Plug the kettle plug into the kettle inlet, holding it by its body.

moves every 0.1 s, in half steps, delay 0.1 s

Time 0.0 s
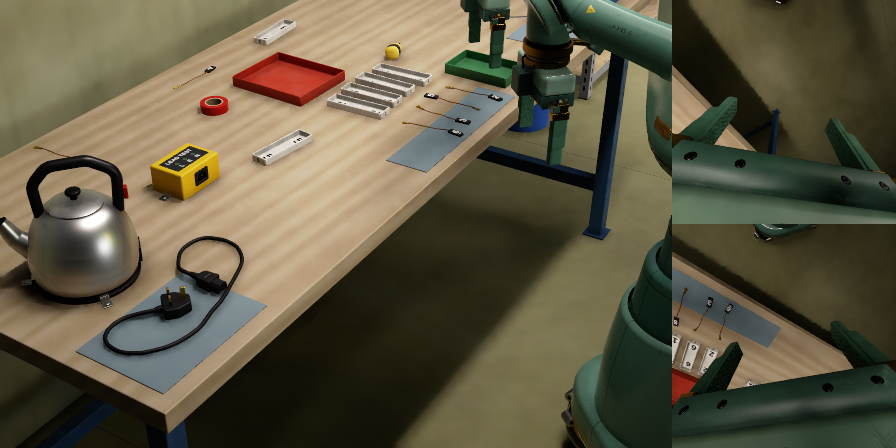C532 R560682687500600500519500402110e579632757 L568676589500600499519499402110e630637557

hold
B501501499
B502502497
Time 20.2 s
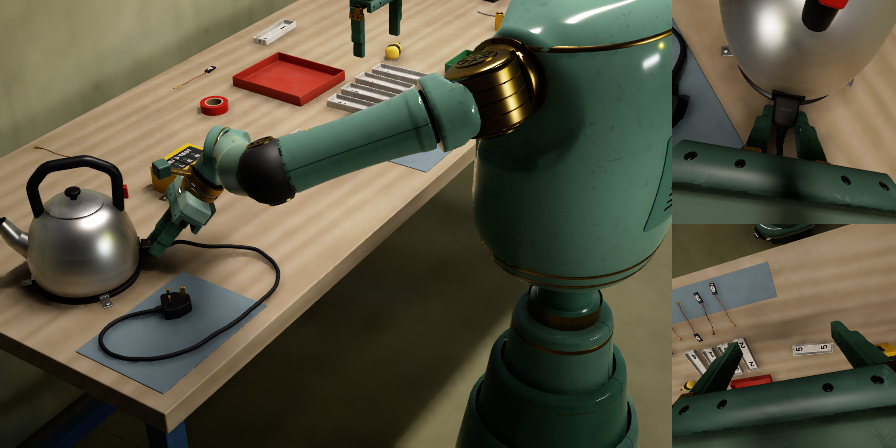C532 R511682700500600500443500418110e576632735 L412738617436575483475501597027e470670563

L506498500500500500533
hold
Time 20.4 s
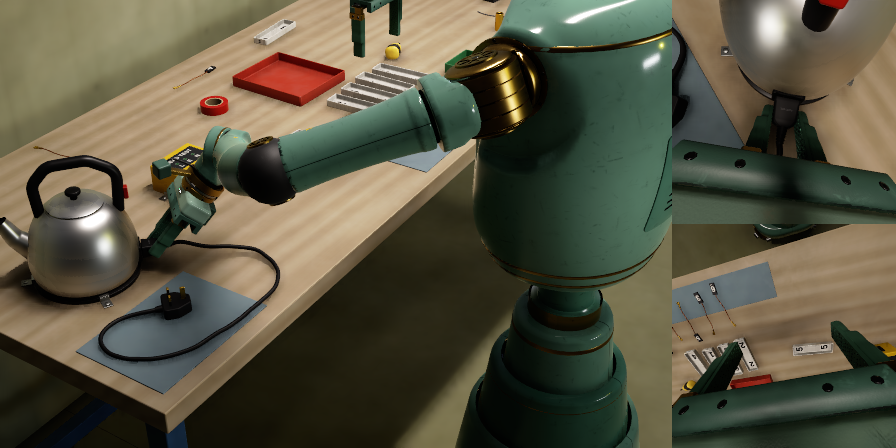C532 R511682700500600500443500418110e576632735 L412738617436575483475501597033e470670563

hold
hold
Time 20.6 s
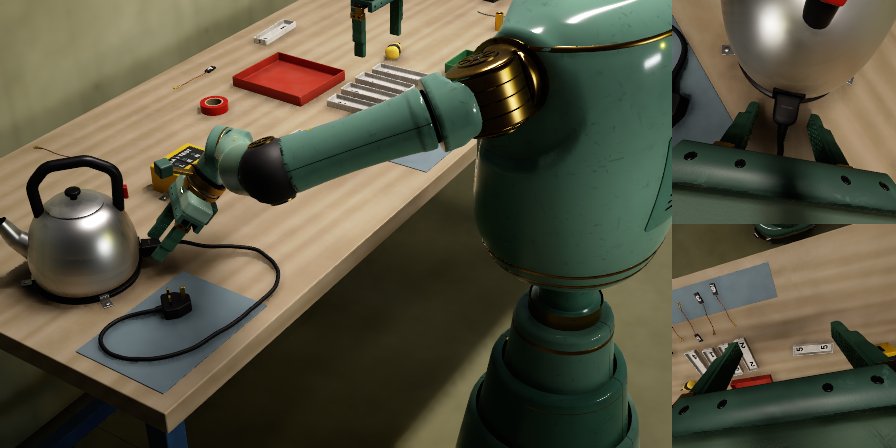C532 R512682700500600500443500418110e576632735 L413737617436575483475501597060e470670563

L502496499
L504488501
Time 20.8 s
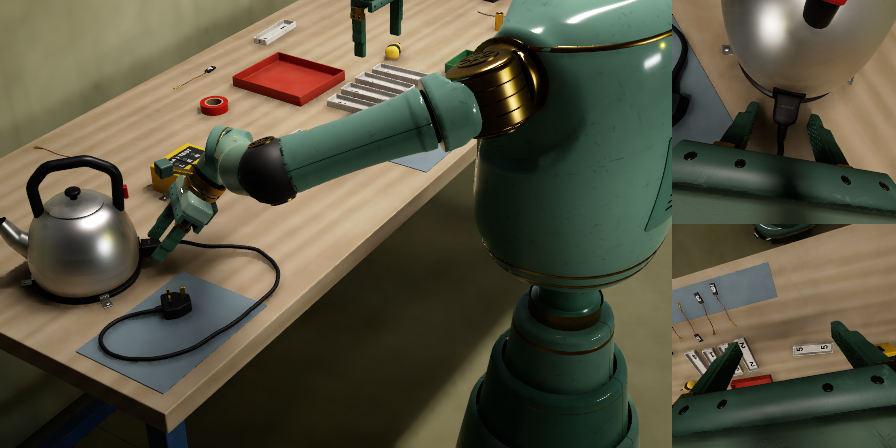C532 R512682700500600500443500418110e576632735 L413737617436575483475501597060e471670563

L511476503
L518462505
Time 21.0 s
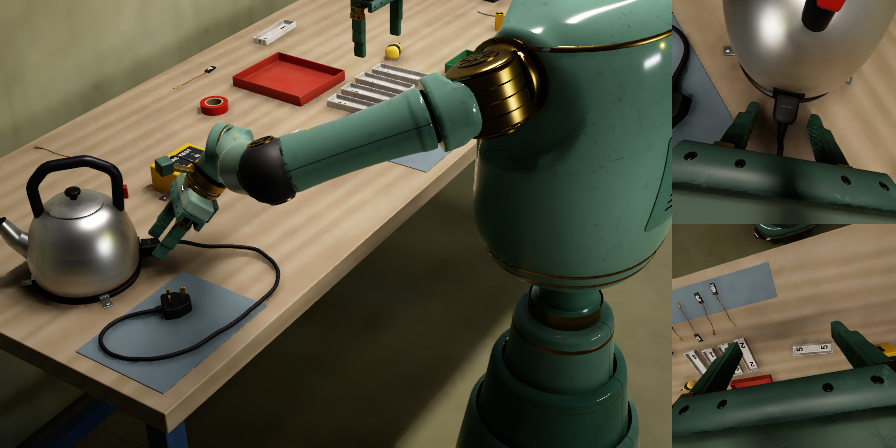C532 R512682700500600500443500418110e576632735 L414736617436575483475501597060e470669563

L527448506
L536438508
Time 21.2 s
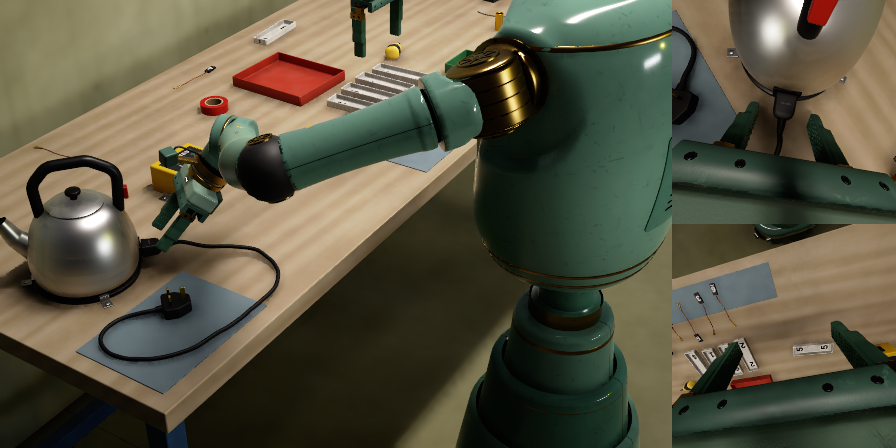C532 R512682700500600500443500418110e576632735 L416731618436575483476501597060e470668562

L541438510
L539446511
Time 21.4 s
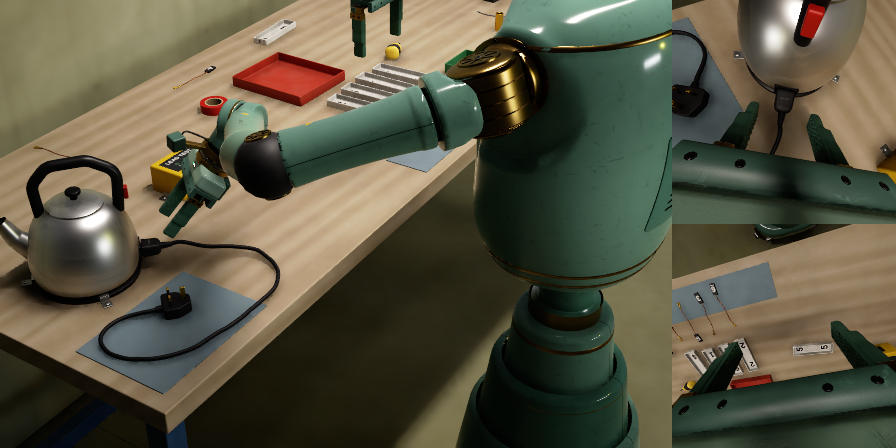C532 R512682700500600500443500418110e576632735 L420724619436575484476501597060e470666560

L531460507
L520474504
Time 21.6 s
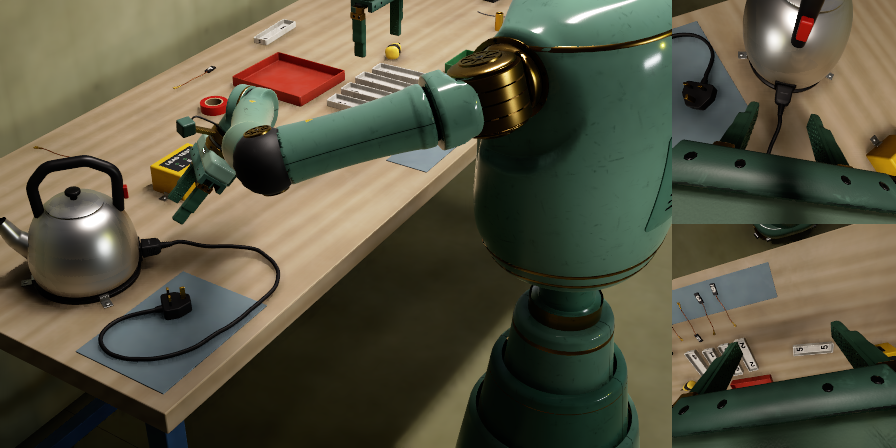C532 R512682700500600500443500418110e576632735 L424719620436575484476501597060e469664559

L511486503
hold
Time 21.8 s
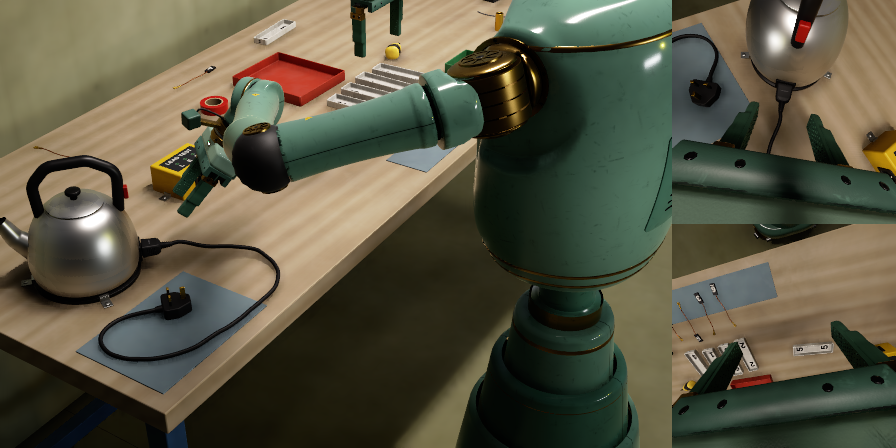C532 R512682700500600500443500418110e576632735 L426717620436575483476501597060e469663559

hold
L502498499
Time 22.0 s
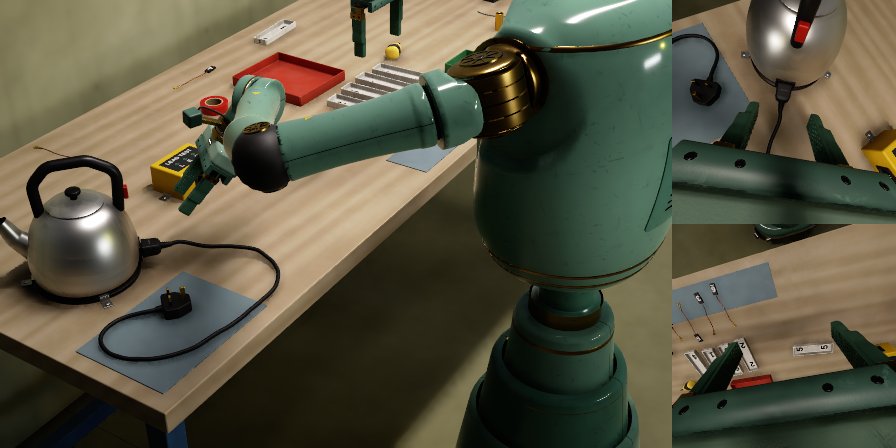C532 R512682700500600500443500418110e576632735 L426717621436575483476501597060e469662559

hold
hold
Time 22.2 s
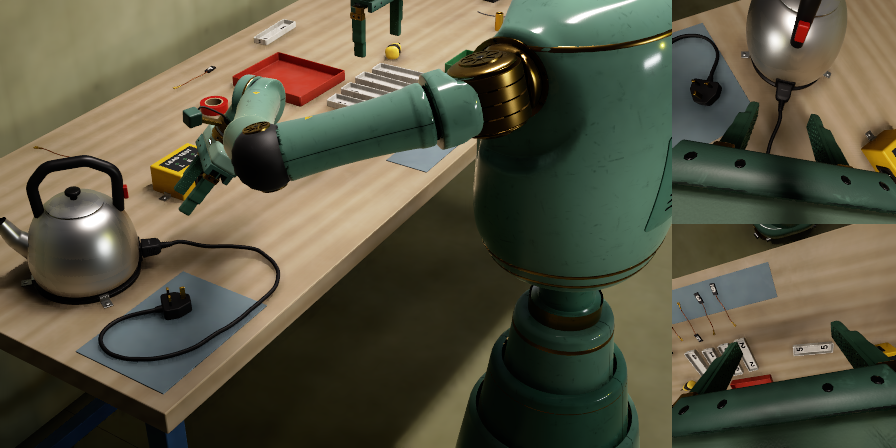C532 R512682700500600500443500418110e576632735 L426717621436575483476501597060e469662559

hold
hold
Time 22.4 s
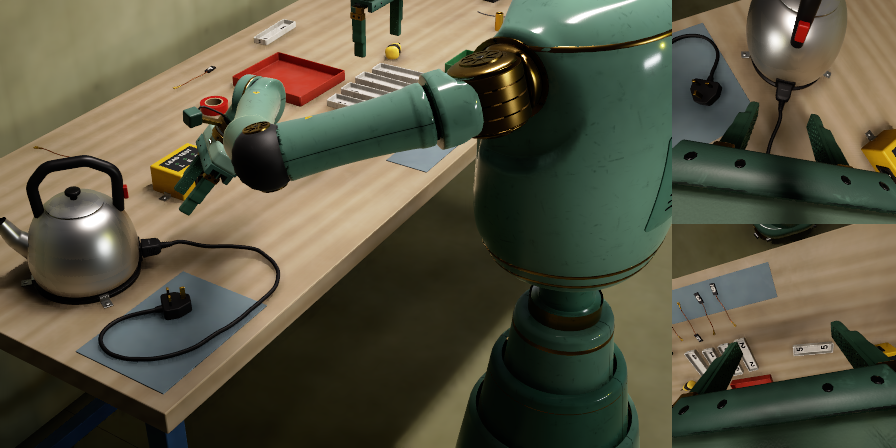C532 R512682700500600500443500418110e576632735 L426716621436575483475501597060e469662559

hold
hold
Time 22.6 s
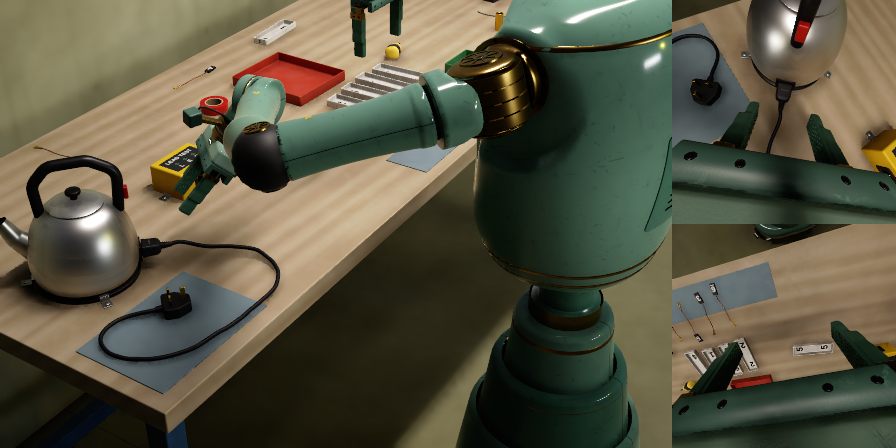C532 R512682700500600500443500418110e576632735 L426716621436575483475501597060e469662559

done
